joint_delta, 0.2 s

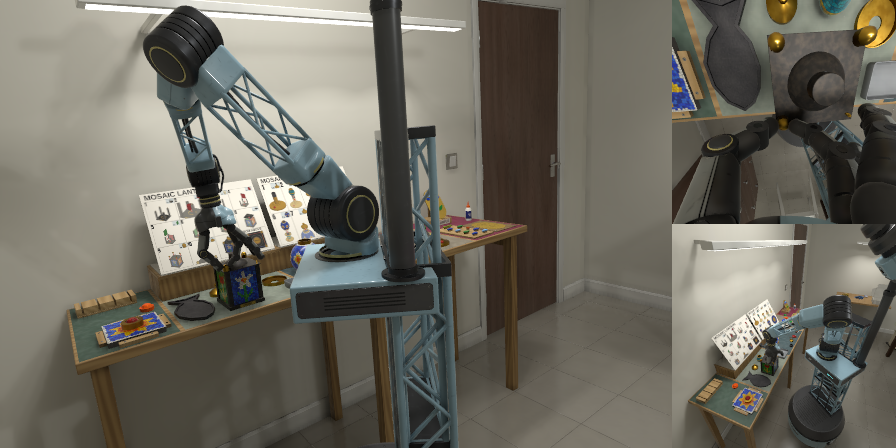R joints -42 40 -82 135 47 51 78, 435 -189 155, -7 -5 -100, -87 -49 8, 12, tips 0 -19 175, 30 103 172, 0 16 178, -30 103 172. Torso joints 521. Base. Camera 20 1084 502, 5 -98 -20, -100 -4 -9

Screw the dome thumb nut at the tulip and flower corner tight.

R511557472492548570701488t500504499i500500500m500495498r500500500 B500500500
